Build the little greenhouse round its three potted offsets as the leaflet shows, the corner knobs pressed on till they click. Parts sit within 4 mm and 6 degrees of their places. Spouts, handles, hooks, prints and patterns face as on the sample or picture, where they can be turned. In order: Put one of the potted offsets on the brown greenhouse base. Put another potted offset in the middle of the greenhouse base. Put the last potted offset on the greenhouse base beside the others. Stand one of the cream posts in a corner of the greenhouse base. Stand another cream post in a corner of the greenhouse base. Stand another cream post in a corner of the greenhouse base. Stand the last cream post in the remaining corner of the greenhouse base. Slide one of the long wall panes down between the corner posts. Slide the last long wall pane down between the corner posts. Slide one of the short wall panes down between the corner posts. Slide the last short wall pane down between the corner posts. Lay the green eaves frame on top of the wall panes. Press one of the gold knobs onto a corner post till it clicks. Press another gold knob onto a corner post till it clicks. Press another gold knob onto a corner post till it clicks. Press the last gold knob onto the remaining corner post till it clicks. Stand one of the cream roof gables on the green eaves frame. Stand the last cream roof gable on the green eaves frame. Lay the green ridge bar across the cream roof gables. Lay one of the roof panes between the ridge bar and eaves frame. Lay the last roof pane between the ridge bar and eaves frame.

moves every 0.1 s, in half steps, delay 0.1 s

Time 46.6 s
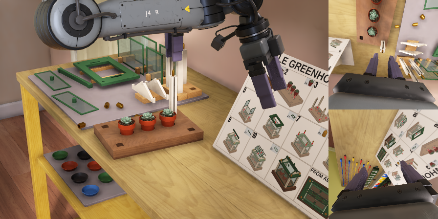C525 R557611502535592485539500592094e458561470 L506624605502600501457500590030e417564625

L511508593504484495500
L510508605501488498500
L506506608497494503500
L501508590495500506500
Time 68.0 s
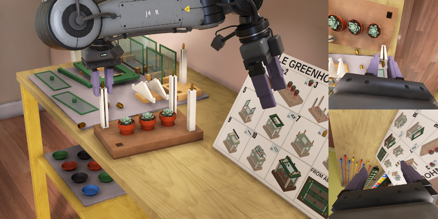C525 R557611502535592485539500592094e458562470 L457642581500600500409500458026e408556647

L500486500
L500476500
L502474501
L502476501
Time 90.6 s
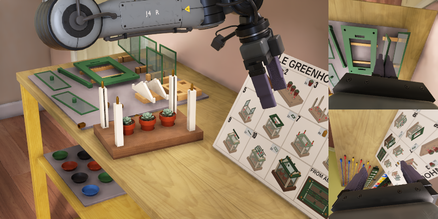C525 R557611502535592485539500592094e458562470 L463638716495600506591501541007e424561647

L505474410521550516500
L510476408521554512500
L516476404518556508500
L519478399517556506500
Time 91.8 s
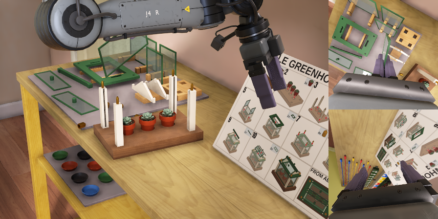C525 R557611502535592485539500592094e458562470 L475621647513594531573512433007e404528681

L532474385481532509500e465576406
L533472388482528512500e452590358
L531472391482524512500e463586332
L532470394484520512500e495572340
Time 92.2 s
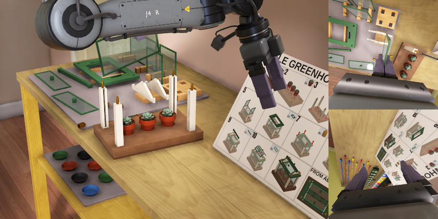C525 R557611502535592485539500592094e458562470 L482615621511598514555506416007e399544661

L534472404485516513500e521558365
L533478407485512513500
L526490428489510510500
L519502452493506506500
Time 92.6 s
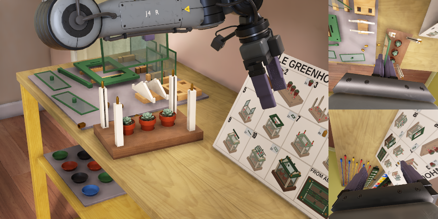C525 R557611502535592485539500592094e458561470 L489610600503600502544501410007e402557631

L511516476497504503500
L501524492
L500518500
hold
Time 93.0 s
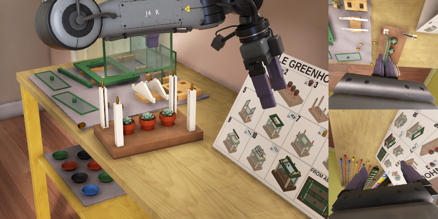C525 R557611502535592485539500592094e458561470 L491614596500600500541500409007e406560626

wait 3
L500500500
hold
hold
L500502500
L498506499499498502500
L499510497
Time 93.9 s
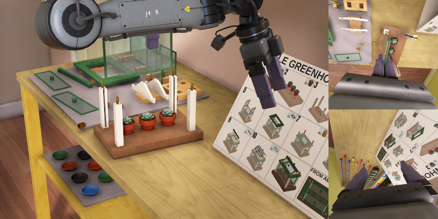C525 R557611502535592485539500592094e458561470 L491614596500600500541500409007e406560626

L499510497
L500510500
L499510502
L500510500
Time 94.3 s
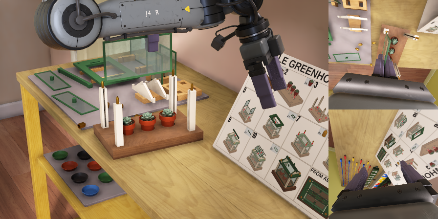C525 R557611502535592485539500592094e458561470 L491617595500600500542500409007e407560626

L500512500
L500512500
L498510499
L500510500
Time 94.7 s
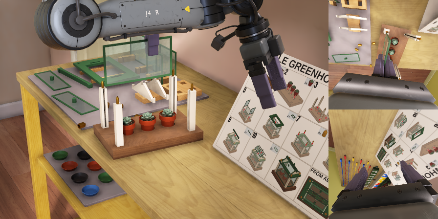C525 R557611502535592485539500592094e458561470 L491619596500600500542500409007e407560627

L500510500
L500512500
L500510500
L500506500
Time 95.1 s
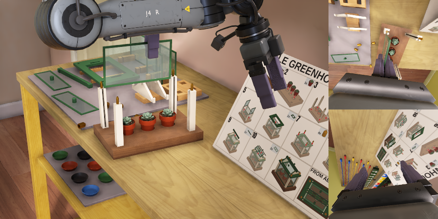C525 R557611502535592485539500592094e458561470 L491621595499600499542500409007e407560626

hold
hold
L499522502
L499542502
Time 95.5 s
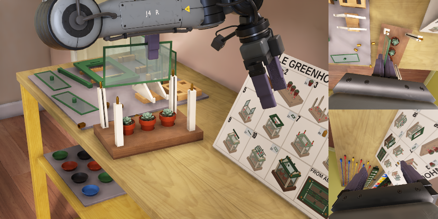C525 R557611502535592485539500592094e458561470 L491622595499600499542500409007e408560627

L497552501
L494558499
L496560500
L499558502
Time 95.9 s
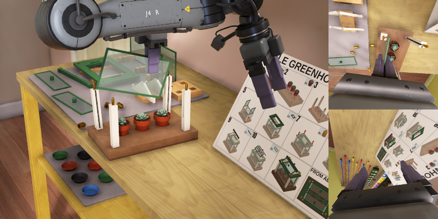C525 R557611502535592485539500592094e458561470 L491633595499600499543500409008e411561631

L497560501
L500556504
L503548508
L504540506
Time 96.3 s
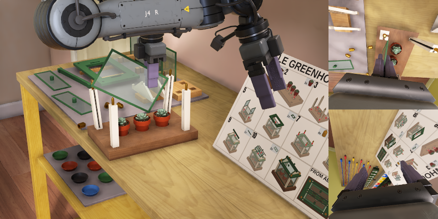C525 R557611502535592485539500592094e458561470 L490644595499600499543500410008e415561636

L503526503
L503520503
L505514504
hold
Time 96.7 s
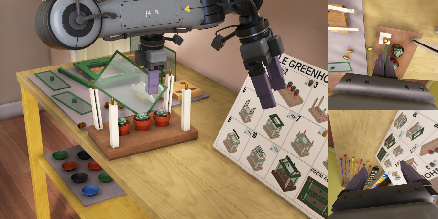C525 R557611502535592485539500592094e458561470 L490648595497600499542500409007e417562635

hold
L503508503
L502502501
L503496499
L501488498
L501484498
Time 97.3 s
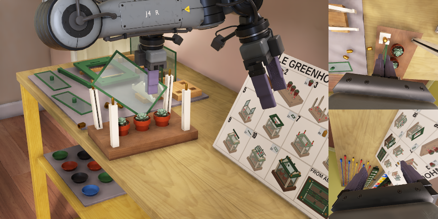C525 R557611502535592485539500592094e458562470 L490647595498600499542500409007e417562636

L499484502
L498484499
L496486498
L496486498
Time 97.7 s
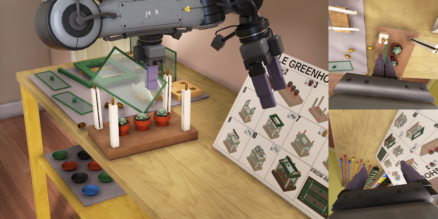C525 R557611502535592485539500592094e458562470 L490643595500600500542500409007e416561638

L496486498
hold
hold
L500500500
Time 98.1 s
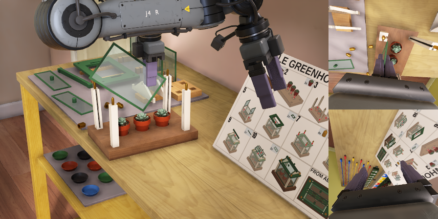C525 R557611502535592485539500592094e458562470 L489641594500600500542500409007e415561638

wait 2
L501480498
L502458496
L504450491
L506452483503498499500
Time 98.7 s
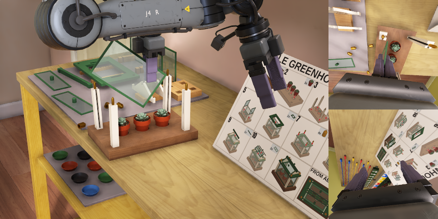C525 R557611502535592485539500592094e458561470 L489636594500600500542500409007e413561636

L516462459505492498500
L528472432506490496500
L542484407506486492500
L549498395508482486500
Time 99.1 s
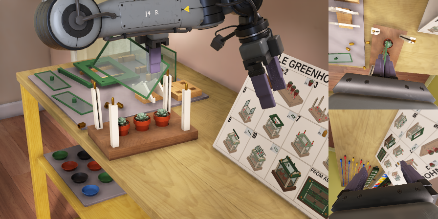C525 R557611502535592485539500592094e458561470 L493628585502600503546502411007e420563636

L555514396512482477500
L559526402516488470500
L558538419519498462500
L556546433521508459500
